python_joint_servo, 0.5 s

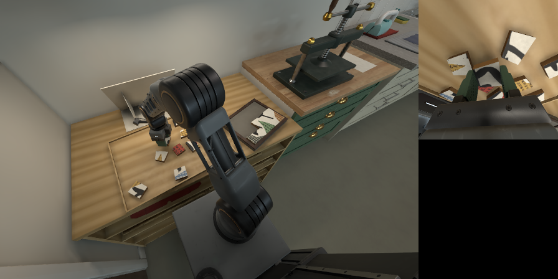R joints -16 29 106 0 44 -45, 491 121 65, 1 1 -100, 86 -50 0, 44. Torso joints 448. Base. Head -27 54. Camera 5 133 666, 52 -27 -81, -46 -89 0
arm.servo_j([-0.272, 0.511, 1.851, 0.008, 0.772, -0.778])
arm.gripper.move(0.044)
torso.move(0.448)
base.move(0.000, 0.000, 0.000)
head.move(-0.476, 0.943)

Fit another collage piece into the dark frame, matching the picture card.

arm.servo_j([-0.004, 0.402, 2.034, 0.002, 0.702, -0.824])
arm.gripper.move(0.042)
